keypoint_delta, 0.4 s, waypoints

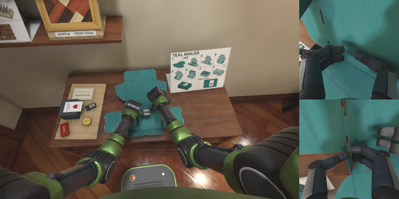R 68 911 448, -15 98 9, -98 -14 -16, 0, tips 0 -7 127, 12 9 131, -12 7 130. L -24 946 413, 54 81 23, -83 56 -2, 20, tips 0 19 129, 12 -18 130, -12 -18 130. Base. Camera 960, 0 87 50, 100 0 0

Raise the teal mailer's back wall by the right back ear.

R504528477502500507493499505t500503500i500493495m500495498 L499507500491506499511491500t500513506i500500500m500500500 B500500500
